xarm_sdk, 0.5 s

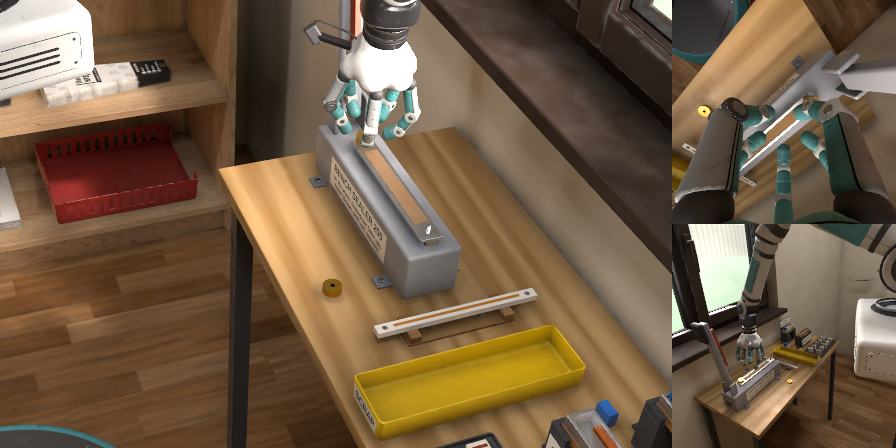R 584 -85 165, 2 12 -99, 93 -36 -2, 46, tips 0 -31 147, 30 -10 146, 18 25 146, -18 25 146, -30 -10 146. Base. Camera -294 -1063 1051, 50 59 -63, 80 -60 7
arm.set_servo_cartesian([584.5, -84.8, 165.4, -178.8, -7.0, 68.5])
arm.set_gripper_position(246)
arm.move_thumb(0.0, -31.1, 146.8)
arm.move_index(30.1, -9.7, 146.3)
arm.move_middle(17.9, 24.8, 146.5)
arm.move_ring(-18.5, 25.1, 146.4)
arm.move_little(-30.3, -9.9, 146.3)
base.move(0.0, 0.0, 0.0)

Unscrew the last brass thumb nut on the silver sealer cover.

arm.set_servo_cartesian([611.3, -72.9, 148.7, -178.3, -7.8, 64.5])
arm.set_gripper_position(236)
arm.move_thumb(0.0, -30.1, 146.8)
arm.move_index(30.0, -9.6, 146.4)
arm.move_middle(18.0, 24.4, 146.5)
arm.move_ring(-17.5, 25.1, 146.4)
arm.move_little(-30.7, -10.1, 146.4)
base.move(-0.1, 0.2, 0.0)
